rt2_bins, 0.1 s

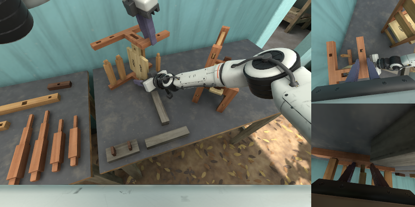R 674 84 19, 63 58 -52, -68 73 0, 56. L 660 21 250, 20 -22 -96, -74 -68 0, 27. Base. Head 0 54. Camera 143 0 525, 58 0 -81, 0 -100 0

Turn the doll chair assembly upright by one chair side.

0 128 128 128 128 128 128 224 128 128 128 128 128 128 254 128 128 128 128 128
